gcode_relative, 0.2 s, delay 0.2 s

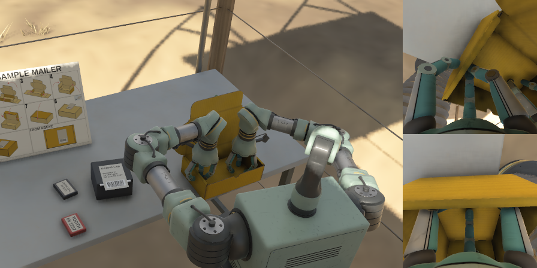R 563 -150 18, 1 1 -100, -93 37 0, 35, tips 0 -24 147, 25 10 146, -23 12 147. L 527 17 50, 9 -1 -100, 95 -30 9, 10, tips 0 3 148, 25 -14 143, -6 -4 149. Base. Camera -679 631 1291, 71 -35 -62, -35 -93 12

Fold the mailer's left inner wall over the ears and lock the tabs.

T1 G91 G1 X0.0 Y0.0 Z0.0 A0.0 B0.0 C0.0 S45.9
T1 M100 (thumb) 0.0 -0.2 -1.0
T1 M100 (index) -0.2 1.0 0.1
T1 M100 (middle) 1.8 -0.5 -0.8
T2 G91 G1 X0.0 Y0.0 Z0.0 A0.0 B0.0 C0.0 S22.7
T2 M100 (thumb) 0.0 27.8 5.8
T2 M100 (index) 6.5 -3.9 4.3
T2 M100 (middle) -30.1 -16.5 9.8
